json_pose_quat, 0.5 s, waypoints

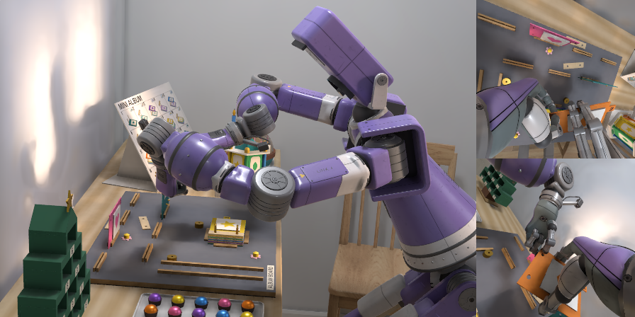R 548 68 183, 44 0 -90, 79 47 39, 87, tips 15 -5 125, 23 99 126, 6 95 125, -10 41 57. L 554 116 180, -54 -79 -28, -36 -8 93, 0, tips 18 -37 106, 19 -53 108, 7 -45 63, -11 -43 56. Base. Camera 365 1854 763, 4 -96 -28, -100 -5 6
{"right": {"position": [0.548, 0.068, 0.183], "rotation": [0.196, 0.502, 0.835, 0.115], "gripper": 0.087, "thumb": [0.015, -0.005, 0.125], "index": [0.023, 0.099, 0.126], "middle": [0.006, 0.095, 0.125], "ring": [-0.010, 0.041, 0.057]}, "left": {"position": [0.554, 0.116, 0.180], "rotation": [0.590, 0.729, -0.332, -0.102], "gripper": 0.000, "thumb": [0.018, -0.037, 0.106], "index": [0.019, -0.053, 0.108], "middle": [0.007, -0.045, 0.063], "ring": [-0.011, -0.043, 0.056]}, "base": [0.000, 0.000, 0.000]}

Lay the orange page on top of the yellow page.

{"right": {"gripper": 0.072, "thumb": [0.015, 0.005, 0.126], "index": [0.023, 0.098, 0.126], "middle": [0.006, 0.090, 0.125]}, "left": {"position": [0.553, 0.116, 0.180], "gripper": 0.008, "thumb": [0.018, -0.032, 0.106], "index": [0.017, -0.063, 0.108], "middle": [0.006, -0.044, 0.071], "ring": [-0.010, -0.040, 0.064]}}
